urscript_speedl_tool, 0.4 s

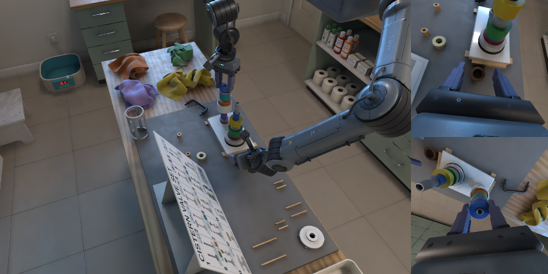R 54 703 917, 0 100 0, -84 0 54, 40. L 106 848 701, -25 68 69, 94 0 34, 62. Base. Camera 1697, -2 73 68, 100 2 0

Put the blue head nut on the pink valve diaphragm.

speedl(in_tool([0.000, 0.000, -0.002, -0.01, -0.01, 2.00]), a=5) # right
rq_move(169) # right
speedl(in_tool([0.000, 0.000, 0.000, 0.00, 0.00, 0.00]), a=5) # left
rq_move(87) # left
set_base([0.000, 0.000, 0.000])
